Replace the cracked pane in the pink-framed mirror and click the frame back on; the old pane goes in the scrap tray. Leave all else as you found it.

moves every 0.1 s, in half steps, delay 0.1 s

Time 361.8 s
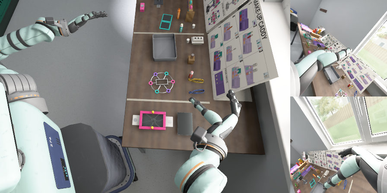C568 R538603287482533592598507517081t513490603i520589604m505590605e518616174 L448635375591515462462497408043t567437576i521385588m503377592e331642344

Lt495497499i498506505m500503502
Lt495509507i493529519m500533517
Lt489521511i492556521m500574508
Lt479532507i495563512m502581477
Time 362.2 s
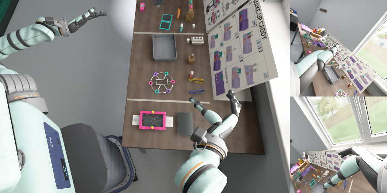C568 R538603287482533592598507517081t513490603i520589604m505590605e518616174 L448635375591515462462497408019t552419567i519392594m503381594e331642344

Lt472535496i499548501m502555459
Lt478526494
Lt488516495
Lt494508499i500504499m500501495
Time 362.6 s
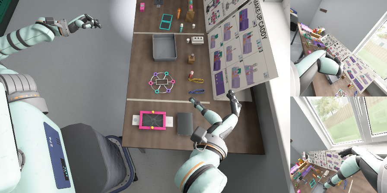C568 R538603287482533592598507517081t513490603i520589604m505590605e518616174 L448635375591515462462497408000t524455571i514455606m505462567e331642344

R499498499t500502501i500495501m500498500 Lt497504498i500504499
R496508498501496499500t500507501i500490501m500492500 L503498489504504502500
R492520497504492499500t500512501i500486501m500488500 L509498478508510500500i500501500
R486534497507488496500t500512501i500488500m500488500 L515506464514516500500
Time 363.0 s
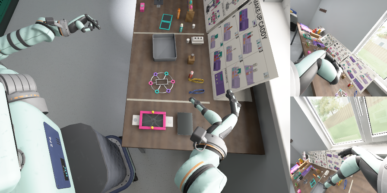C568 R538604287481533592598507518081t513491604i520584605m505587605e518616174 L448635374591516461460498408000t518462568i515460604m505463562e332641345

R482548498512482492500i500489500m500488500 L521518453521520502500
R477560499514478489500t500506499i500489500m500488500 L527530441524526502500
R472572499517474486500t500503498i500489500m500488500 L532538432527532502500
R466586499518470478500t500507499i500488500m500488500 L536546425531538501500
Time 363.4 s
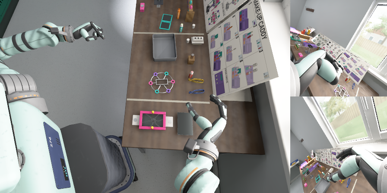C568 R534614287471527592595499531053t513504605i520569606m505571605e517627170 L453640364583523450447510416000t518463568i514460605m505463562e334643347

R460594502516468471500t500510500i500494500m500489500 L538552420535544500500
R456598503508468465500t500511500i500495500m500495500 L536552419537546495500
R455600501500470459500t500511500m500496500 L536550422536546494500
R458592502491474456500t500503499i500496499m500497499 L533548427536544494500
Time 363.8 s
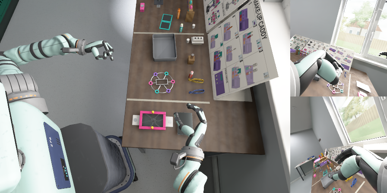C568 R525635288455526586583476551032t513514605i520558606m505559605e514639167 L461652347566537435425530441000t518463567i514460605m505463562e344658350

R460584502483476456500t501513497i499492498m500491497 L532548432537544493500
R463574502474478455500t500503500i501500500m500499500 L530548436537544490500
R467566503470480457500t500510498i500497499m500497499 L529546437537544490500
R467562503469482458500t499498501i501504501m500504501 L529546437539544488500
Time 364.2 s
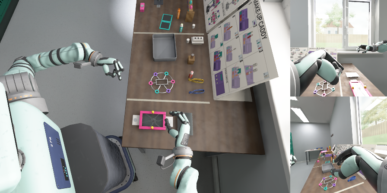C568 R516656288453550573561458568016t513524603i519552604m505553604e516632169 L468664331546553429414547479000t518463567i514460605m505463562e358670353

R469560502467482459500m500503501 L526546440537542487500
R470556503466482461500 L524544441537540487500e572526509
R472554505464484462500 L526544443539540486500
R472554505463484464500 L524546444539540486500
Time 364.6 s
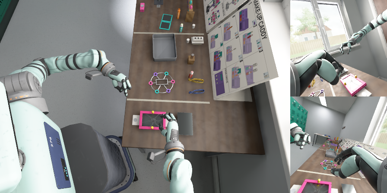C568 R510671289465578551537461584021t512523604i520556605m505556605e519622177 L474675318530568434420556521000t518463567i514460605m505463562e373676355

R472554505461482465500 L524548444540540487500
R472556505460482466500 L523550445541538486500
R474560505461484468500 L521552447539538486500
R477556505467486474500e494464593 L517550454533532488500
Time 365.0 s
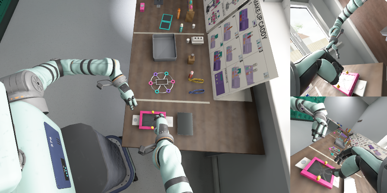C568 R505685289484596523517480597022t512522604i520556605m505557605e522613193 L479687306521583449438552559000t518463567i514460605m505463562e388680357

R480548502472488479500e490474583 L512544464529524490500
R486536500482492487500 L508536476519516493500
R492526500490496493500 L503526486510508496500
R496514498 L500512492
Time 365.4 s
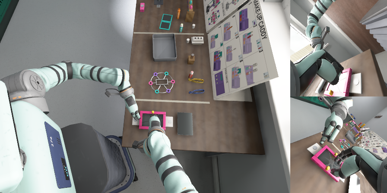C568 R502697289499600502506498600022t512522604i520556605m505557605e520609209 L483698299519591462456542579000t518463567i514460605m505463562e398682355

hold
L499498499
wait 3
R497496497 L499496499
R497494497 L499494499
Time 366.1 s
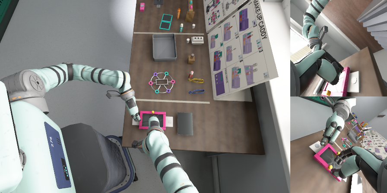C568 R502699289500600500506500600022t512522604i520556605m505557605e520610211 L483700298519591464457541581000t518463567i514460605m505463562e398683354

hold
hold
hold
R499506499500498500500 L499510499500502500500
R497514500 L499522499
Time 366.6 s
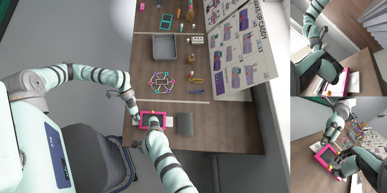C568 R501698289500600500506500600022t512522604i520556605m505557605e520609211 L483700298519591464457541581000t518463567i514460605m505463562e398683354

R497518500 L499530499e495514480
R497518500 L499534499e495516477
R497518497 L499532499
R499514499 L499528499
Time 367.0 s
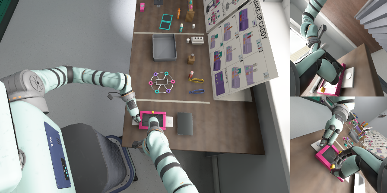C568 R501703290500600500505500600022t512522604i520556605m505557605e520613212 L483706298519591464458541581000t518463567i514460605m505463562e397685351

R499510499 L499520499
R499506499 L497516500
L499516499
hold
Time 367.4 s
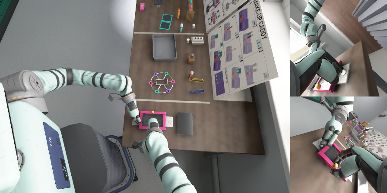C568 R501705289500600500505500600022t512522604i520556605m505557605e521616212 L483710298519591463458542581000t518463567i514458605m505463562e396686349

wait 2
Li500503499
R501498499
hold
Li501503499
hold
Li501504499
Rt500503500i500497500m500497500
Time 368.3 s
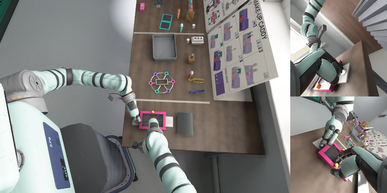C568 R501706289500600500505500600022t512522604i520556605m505557605e521616212 L483710298519591463458542580000t518463567i514458605m505463562e396686349

R501496499t500505500i500495500m500495500 L499518496i500505498
Ri500494500m500495500 L499520496
Rt500504500i500494500m500495500 L500522497
Rt500503500i500494500m500495500 L500524497
Rt500503500i500494500m500495500
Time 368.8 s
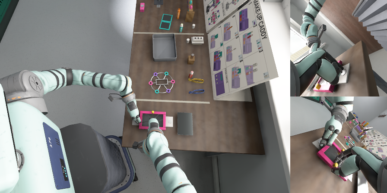C568 R501706289500600500505500600011t512527604i520550606m505551605e521616212 L483710298520591463458542580000t518463567i514460605m505463562e397686349

Rt500504501i499499500m500495500 L499526499
Rt500504500i499500499m500500499
Rt501504498i499495498m500497498
Rt501510496i498490497m500494497
